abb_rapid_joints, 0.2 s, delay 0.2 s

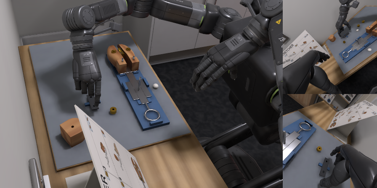R joints 112 24 -86 64 123 -77 -51, 601 -57 59, 0 0 -100, -1 100 0, 54, tips 15 -1 125, 15 94 125, 6 43 74, -10 40 66, -22 39 59. L joints 138 35 -59 130 109 -114 99, 310 106 209, 0 0 -100, -100 0 0, 96, tips 15 12 123, 21 -106 124, 4 -106 125, -13 -107 122, -28 -104 102. Torso joints 142. Camera 715 605 718, -27 -66 -70, -95 30 9
T_ROB_R: MoveAbsJ [112.5,24.5,-86.1,64.4,122.8,-76.5,-50.7], vmax, fine, tool0;
T_ROB_R: g_MoveTo 54.4;
T_ROB_R: Set_thumb [14.5,-0.6,124.7];
T_ROB_R: Set_index [14.8,94.5,125.0];
T_ROB_R: Set_middle [6.3,43.3,73.9];
T_ROB_R: Set_ring [-9.9,40.4,66.2];
T_ROB_R: Set_little [-21.6,39.0,59.5];
T_ROB_L: MoveAbsJ [138.5,34.7,-59.1,129.7,108.9,-113.6,98.7], vmax, fine, tool0;
T_ROB_L: g_MoveTo 96.0;
T_ROB_L: Set_thumb [15.1,12.0,123.1];
T_ROB_L: Set_index [21.1,-105.7,124.2];
T_ROB_L: Set_middle [4.0,-106.2,125.3];
T_ROB_L: Set_ring [-12.5,-106.9,121.5];
T_ROB_L: Set_little [-28.1,-104.4,102.2];
Set_torso [142.2];

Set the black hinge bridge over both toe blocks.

T_ROB_R: MoveAbsJ [111.0,22.2,-85.5,60.8,123.1,-78.4,-55.2], vmax, fine, tool0;
T_ROB_R: g_MoveTo 54.0;
T_ROB_R: Set_thumb [14.6,-0.5,124.7];
T_ROB_R: Set_index [14.9,94.5,125.5];
T_ROB_R: Set_middle [6.3,43.3,73.7];
T_ROB_R: Set_ring [-9.8,39.8,65.5];
T_ROB_R: Set_little [-21.2,38.8,58.7];
T_ROB_L: MoveAbsJ [138.4,34.7,-59.1,129.7,108.9,-113.6,98.7], vmax, fine, tool0;
